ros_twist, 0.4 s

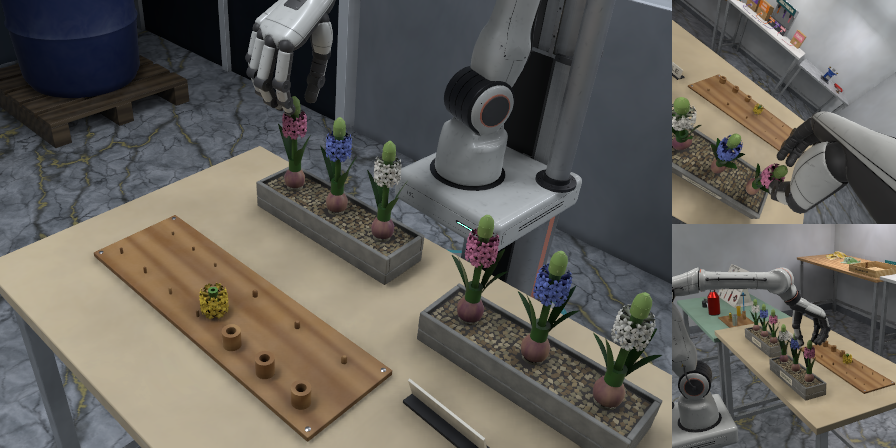R 503 -61 234, -1 -1 -100, 100 8 -1, 38, tips 21 37 177, 30 96 178, 6 96 178, -18 97 173, -39 99 155. Base. Camera 1207 818 764, -55 -60 -58, -75 66 3

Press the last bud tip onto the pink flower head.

twist: {linear: {x: 0.002, y: -0.031, z: 0.136}, angular: {x: 0.00, y: 0.00, z: 0.00}}
gripper: {position: 0.064}
thumb: {thumb_x: 0.000, thumb_y: -0.021, thumb_z: 0.000}
index: {index_x: 0.001, index_y: 0.018, index_z: 0.000}
middle: {middle_x: 0.000, middle_y: 0.018, middle_z: 0.000}
ring: {ring_x: 0.000, ring_y: 0.018, ring_z: 0.000}
little: {little_x: 0.000, little_y: 0.020, little_z: 0.000}
cmd_vel: {linear: {x: 0.000, y: 0.000}, angular: {z: 0.000}}
